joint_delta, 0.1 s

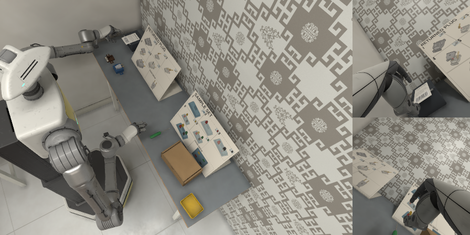R joints 1 36 -70 114 -76 -62 98, 418 -76 141, 72 12 -68, 68 11 73, 23, tips 14 24 134, 16 79 135, 6 47 80, -11 44 71. L joints -9 50 -5 80 13 6 38, 575 646 135, 64 4 -77, -77 -4 -64, 39, tips 12 -13 134, 16 -89 136, 7 -47 80, -11 -43 71. Torso joints 912. Base. Camera 209 -630 1386, 30 37 -88, 87 -49 8

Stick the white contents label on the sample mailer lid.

R500500500500501500500499t500500500i500499500m500500500r500500500 L527467500442501557472495t501497500i500503500m500500500r500500499 B500500500
